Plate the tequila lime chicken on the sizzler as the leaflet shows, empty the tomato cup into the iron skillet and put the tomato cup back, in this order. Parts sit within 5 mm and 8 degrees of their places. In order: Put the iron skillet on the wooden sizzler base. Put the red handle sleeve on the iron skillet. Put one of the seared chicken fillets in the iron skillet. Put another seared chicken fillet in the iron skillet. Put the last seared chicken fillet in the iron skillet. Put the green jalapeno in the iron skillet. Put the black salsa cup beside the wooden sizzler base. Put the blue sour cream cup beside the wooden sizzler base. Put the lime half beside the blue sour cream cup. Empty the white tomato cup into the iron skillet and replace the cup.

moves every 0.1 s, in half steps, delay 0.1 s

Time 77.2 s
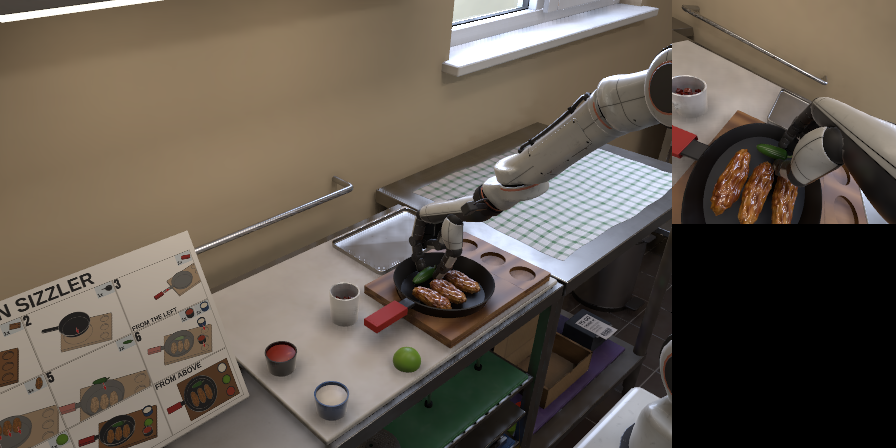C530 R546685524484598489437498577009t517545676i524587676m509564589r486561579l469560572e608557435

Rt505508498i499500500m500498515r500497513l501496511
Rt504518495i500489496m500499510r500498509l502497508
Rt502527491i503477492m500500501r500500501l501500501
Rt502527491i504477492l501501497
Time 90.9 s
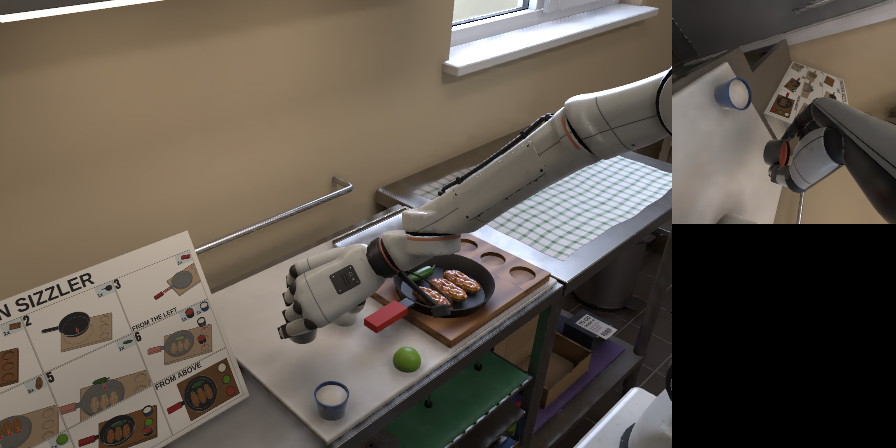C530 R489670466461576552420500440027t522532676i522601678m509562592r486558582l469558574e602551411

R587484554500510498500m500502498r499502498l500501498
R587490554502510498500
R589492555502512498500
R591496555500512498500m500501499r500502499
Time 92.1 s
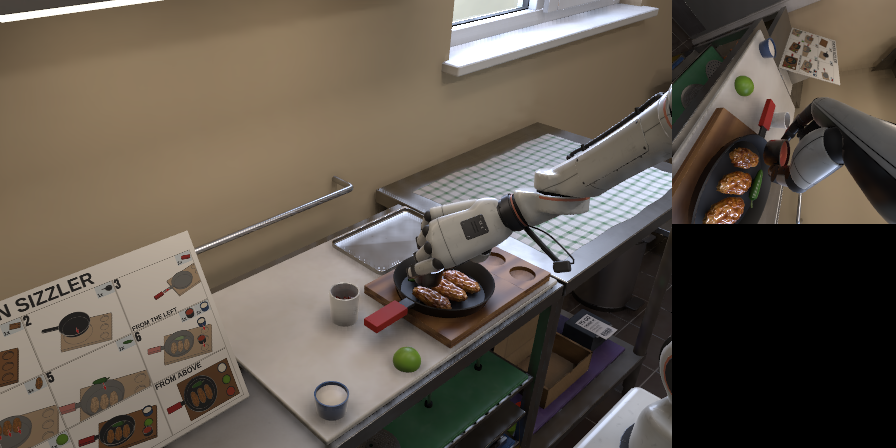C530 R547667501473576559409499460029t522532676i522601678m509564589r486561579l469559572e618548405

R590502549500512498500
R592504549499512496500
R592506549499512496500
R592506549500514498500
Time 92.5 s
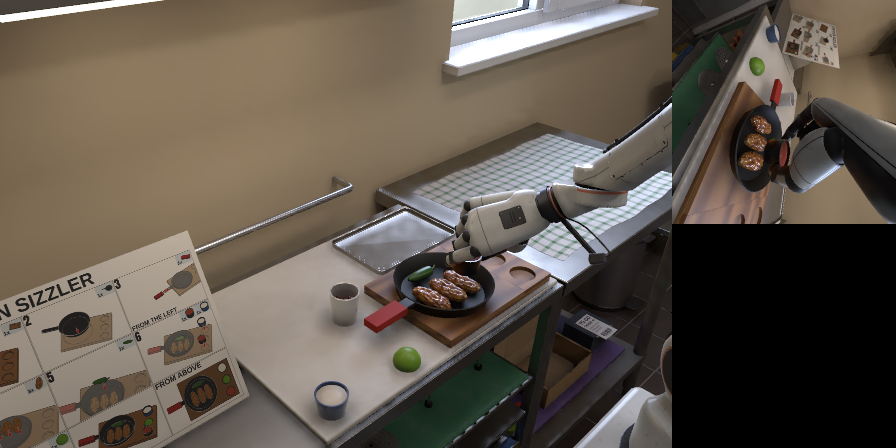C530 R567668511477576561406499467029t522532676i522601678m509564589r486561579l469559572e619549409

R592510549502514498500
R592514547501512496500
R589522543499510496500
R578532537500510498500
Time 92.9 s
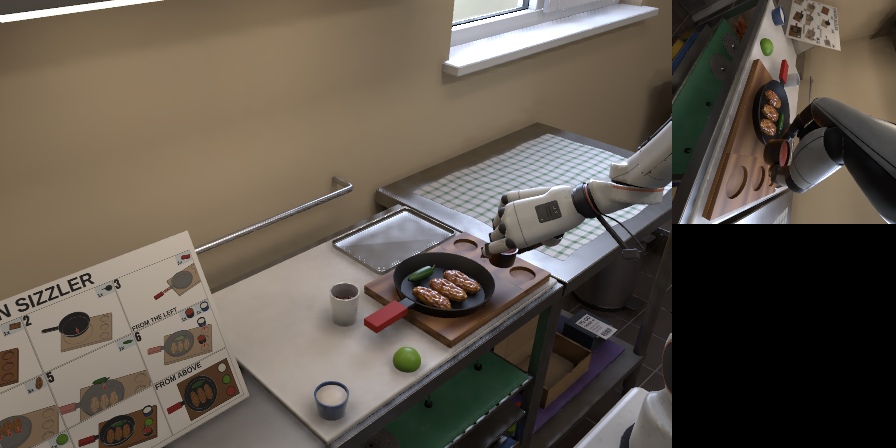C530 R587671521483576562403499474029t522532676i522601678m509564589r486561579l469559572e622550417

R562536530502508498500
R542534519502506498500
R524526508
hold
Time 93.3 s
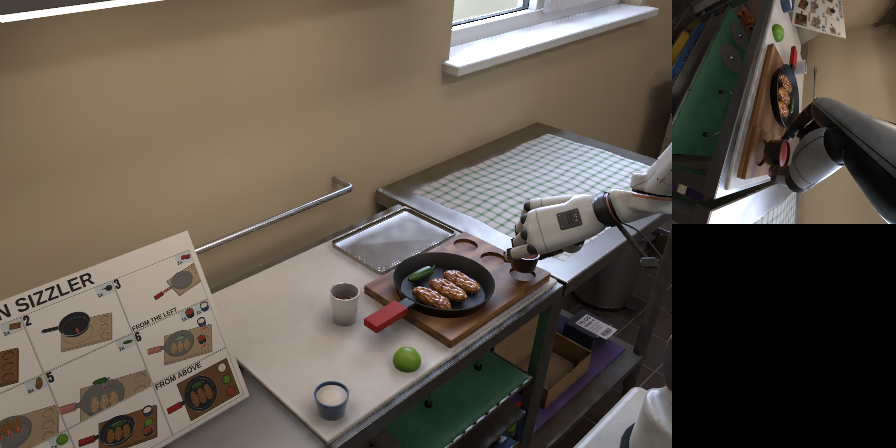C530 R597678526485576563403499478029t522532676i522601678m509564589r486561579l469559572e626552426

R502500500500502498500
hold
hold
hold
hold
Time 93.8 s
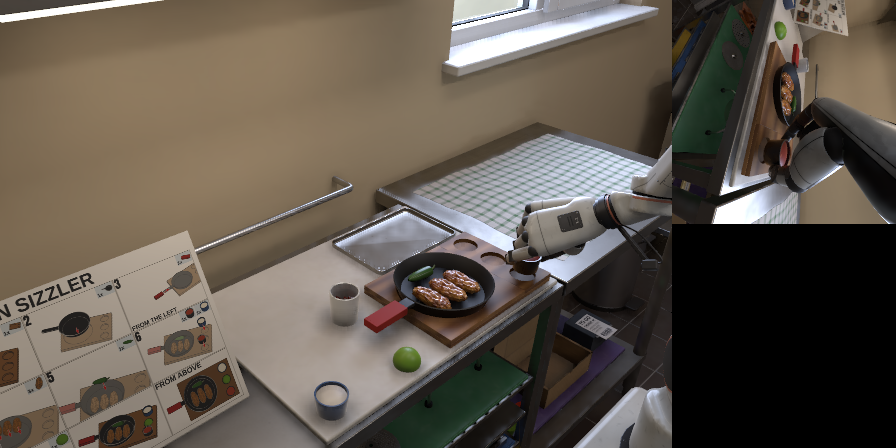C530 R597679526486576563402500479029t522532676i522601678m509564589r486561579l469559572e625552426

R498500498
hold
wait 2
R497504496
R495510497498500500500
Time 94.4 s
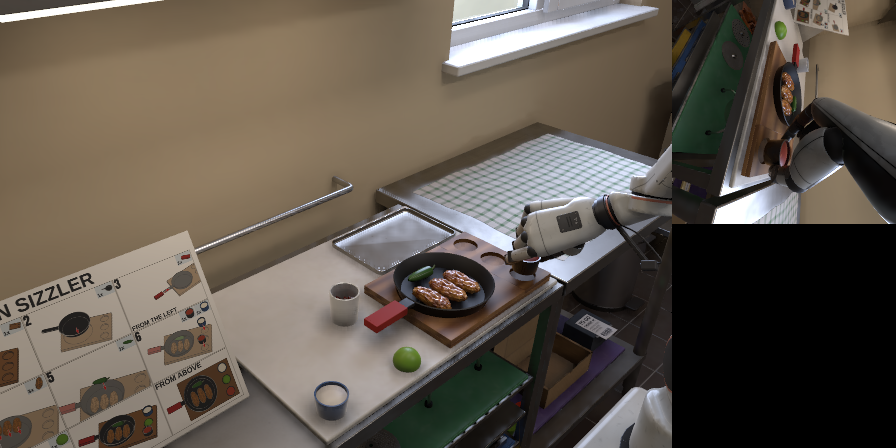C530 R597679526486576563402500479029t522532676i522601678m509564589r486561579l469559572e625552426

R497516496
R500516498
R500514498
R500510498
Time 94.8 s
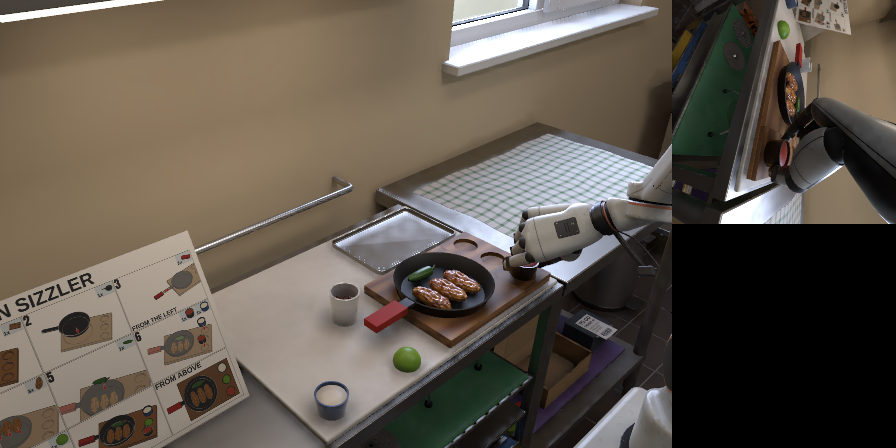C530 R596683526486577562402499479029t522532676i522601678m509564589r486561579l469559572e626553429

hold
hold
hold
R502500500t501516497i502484497
R502502500498500500500t501500500i500499500
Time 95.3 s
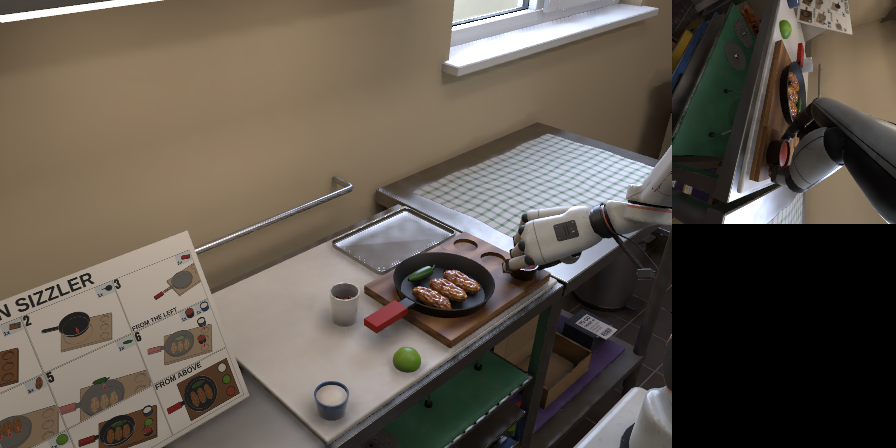C530 R596684526486577562402500479029t522532676i522601678m509564589r486561579l469559572e626554429

Rt500499500i500501500
Rt500499500i500501500
Rt500499500i500501500
Rt500498500i500502500
R500498498t500495500i500504500m500498506r500498505l501498504
R500490498t500496500m500497510l500498504
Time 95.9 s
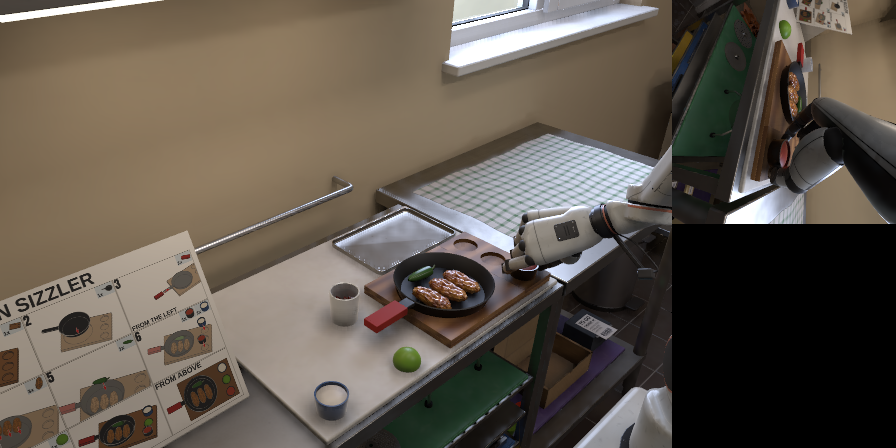C530 R596684526486577562402499479034t521529677i521605678m509564589r486561580l469559572e626554430

R498478498m500498511r500497509l501497508
R490460492502496500500m500500509r500499506l500499505
R481444483502492500500r500500505l500500504
R462440466502488500500m500500503r500500503l501500502
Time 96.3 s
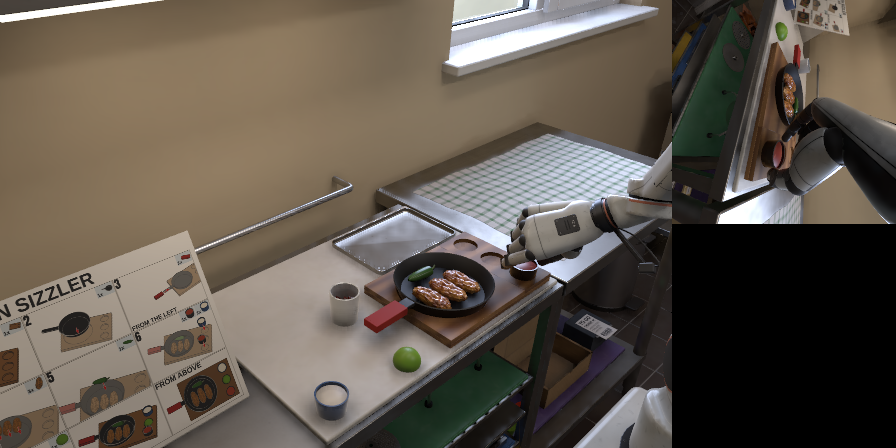C530 R595678524485577562403499477038t522526677i521607678m509562603r486558589l469556580e624551423

R440448450500482500500m500500502r500500503l501500502
R426464436500478500500l501500502
R423478432498476500500r500499502l500500502
R420488429498474500500
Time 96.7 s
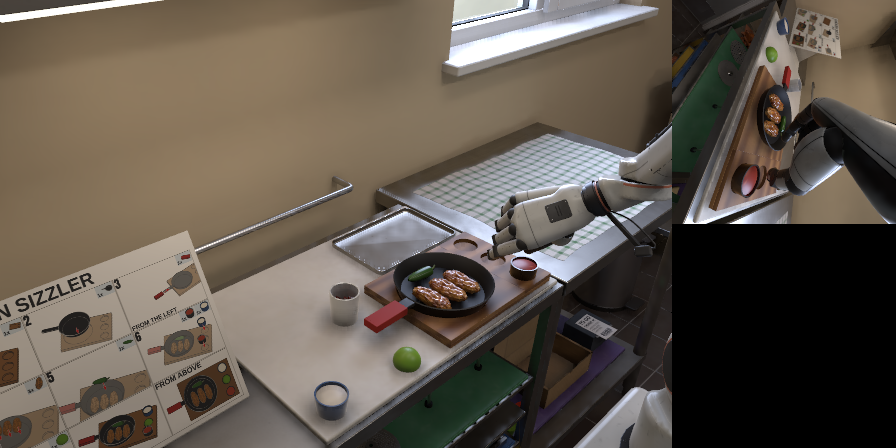C530 R581668513477577560407501464038t522526677i521608678m509562605r486558592l470556583e621549410

R419492431498474502500
R418494429498476502500
R420496429496476503500
R420498427496474503500l501499501
